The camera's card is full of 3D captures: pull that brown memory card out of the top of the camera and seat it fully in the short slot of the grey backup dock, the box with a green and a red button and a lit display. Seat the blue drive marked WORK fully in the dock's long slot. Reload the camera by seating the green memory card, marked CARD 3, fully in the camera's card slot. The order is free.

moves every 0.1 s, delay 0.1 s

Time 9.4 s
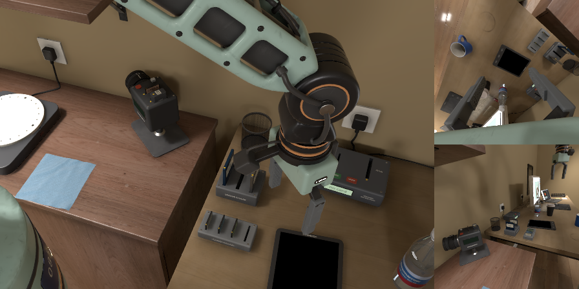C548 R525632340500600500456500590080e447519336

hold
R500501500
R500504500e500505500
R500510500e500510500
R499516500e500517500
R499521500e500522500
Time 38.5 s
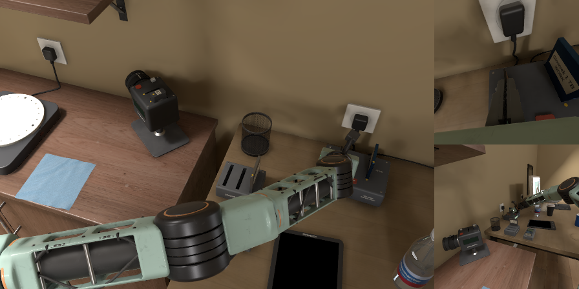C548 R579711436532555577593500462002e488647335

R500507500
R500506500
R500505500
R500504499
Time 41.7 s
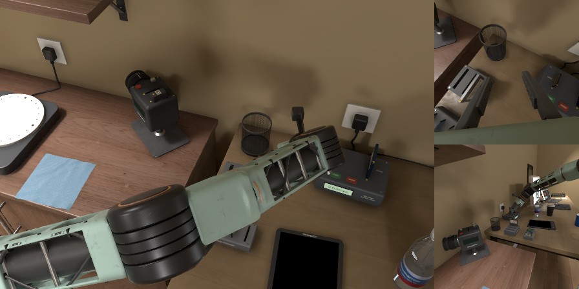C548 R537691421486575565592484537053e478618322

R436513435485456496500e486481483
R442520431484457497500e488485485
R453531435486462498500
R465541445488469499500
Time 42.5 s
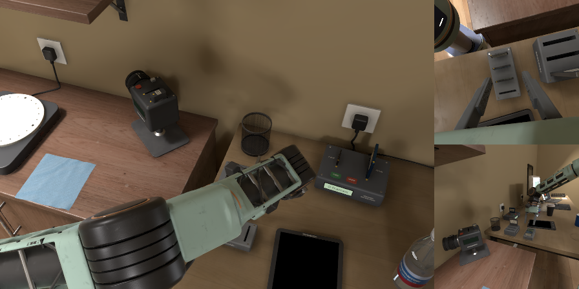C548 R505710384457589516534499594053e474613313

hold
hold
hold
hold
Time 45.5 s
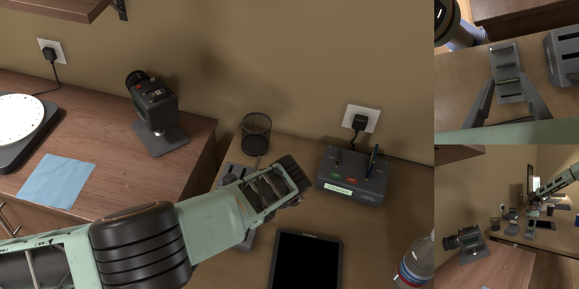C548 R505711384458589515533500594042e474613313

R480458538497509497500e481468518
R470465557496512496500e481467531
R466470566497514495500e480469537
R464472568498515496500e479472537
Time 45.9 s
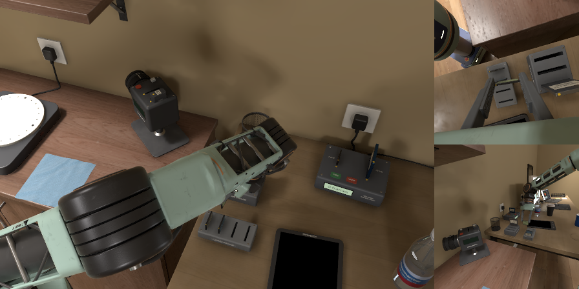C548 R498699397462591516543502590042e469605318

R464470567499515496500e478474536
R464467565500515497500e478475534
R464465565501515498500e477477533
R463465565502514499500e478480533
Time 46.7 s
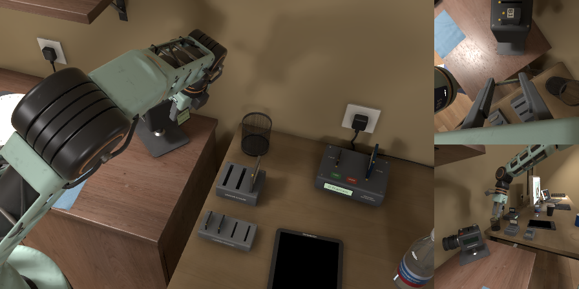C548 R473678442474593527571499571042e455589343

R457485568504513503500e487499538
R458496565504512504500e490504539
R462505558504511504500e494508536
R471513543503508503500
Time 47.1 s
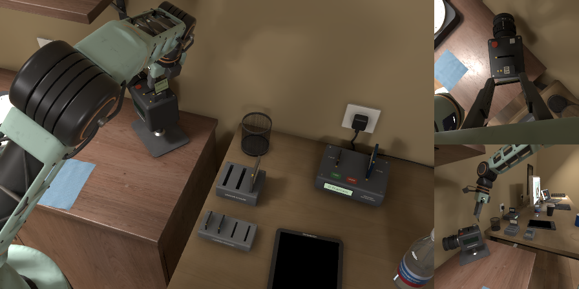C548 R457674467475590535581500558042e449590359

R481515528502505502500
R490512514501503501500
hold
hold
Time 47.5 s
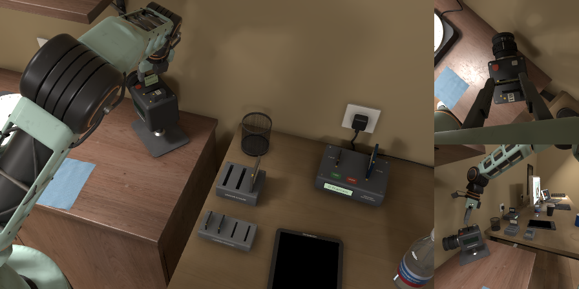C548 R453678474475589538584500555042e449592364

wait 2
R500501500
R501503500
R501506499
R501507499
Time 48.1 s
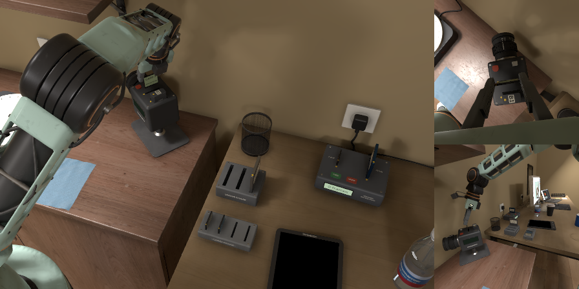C548 R452679474475589538584500554042e449592364

R500507499
R500507500
R500506500
R500505500501501499500
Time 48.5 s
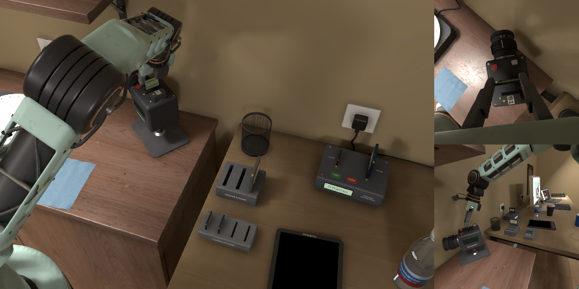C548 R453681474475589538584500554042e450593365

R499504500
R499504499
R499504499500500500500
R500506500
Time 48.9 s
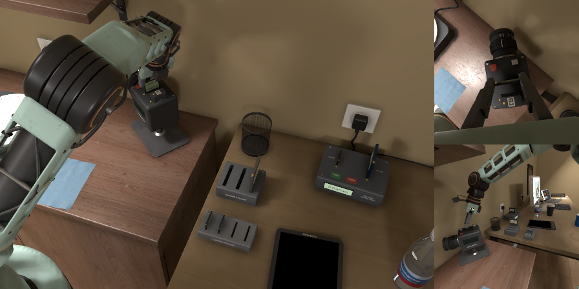C548 R452683474476589539584499554042e450593365

R500507500
R501507500
R501507500
R500507500
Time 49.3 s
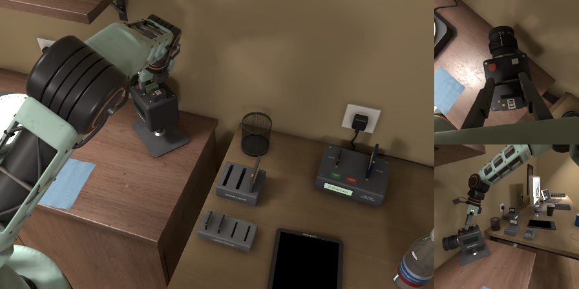C548 R453685474476589538584499554042e450594366

R500506500
R499505500
R499504500
R499504500
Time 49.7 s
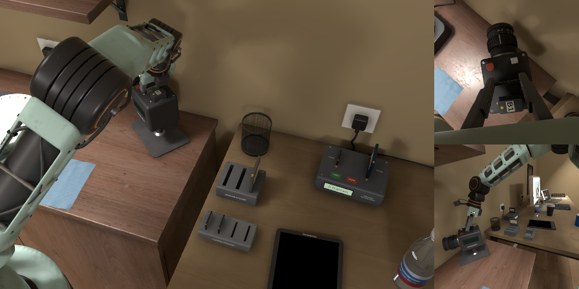C548 R453687474476589538584499554042e451595366

R499504499
R500500500
hold
hold
hold
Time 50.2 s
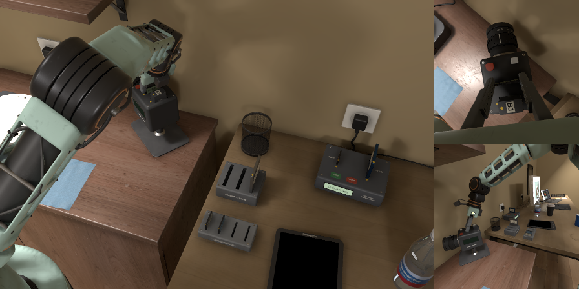C548 R453688474476589539584499554042e451595366

hold
hold
R499500500500500500511
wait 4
R500499499
R500496499
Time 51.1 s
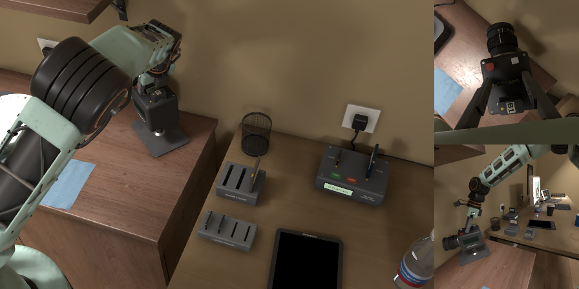C548 R453688474476589538584499554053e451595366

R500489499
R500480499
R500470496
R499464487
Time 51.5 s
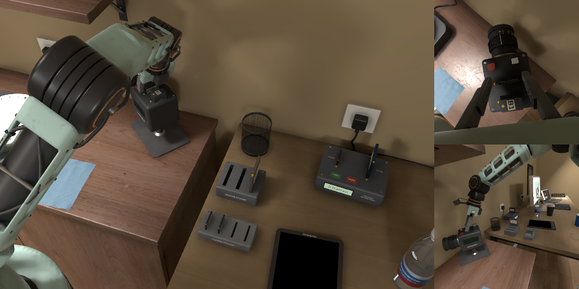C548 R453684474476589539584499554053e449592365

R498460470
R496461456e481471457
R496465449
R495475453
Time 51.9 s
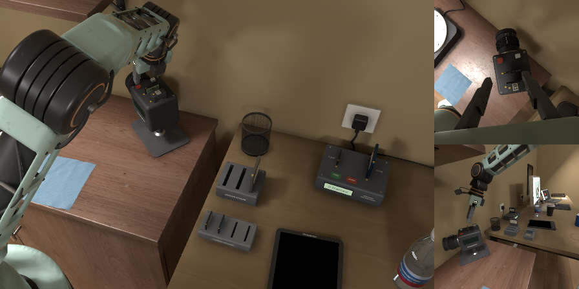C548 R452671464476589539584499553053e443583352

R496490465
R497502477
R498505488
hold
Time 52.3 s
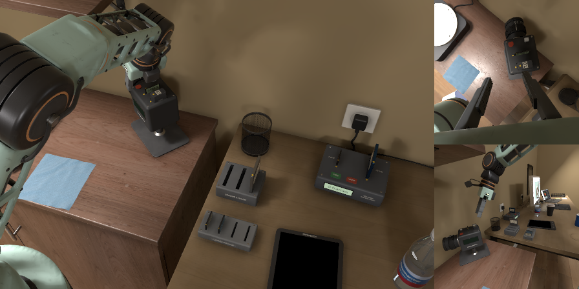C548 R451667453476589539584499554053e439579345

hold
hold
hold
hold
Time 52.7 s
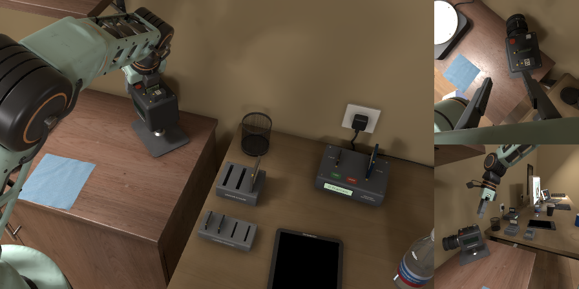C548 R451668452476589538584499554053e439579345

hold
hold
hold
hold
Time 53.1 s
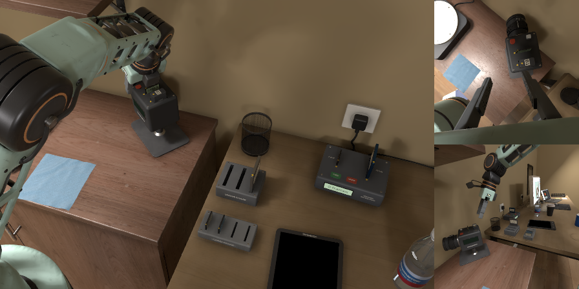C548 R451668452476589538584499554053e439579345

hold
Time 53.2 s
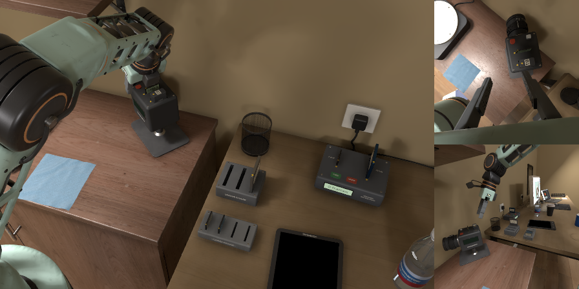C548 R451668452476589538584499554053e439579345

hold
hold
hold
hold
hold
hold
hold
hold
R500500499
hold
hold
R500500500
R501499500
hold
hold
hold
R498500500
hold
R499500500
hold
hold
hold
hold
hold
hold
hold
hold
hold
hold
hold
hold
hold
hold
hold
hold
hold
hold
hold
hold
hold
hold
hold
hold
hold
hold
hold
R499499499
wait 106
done
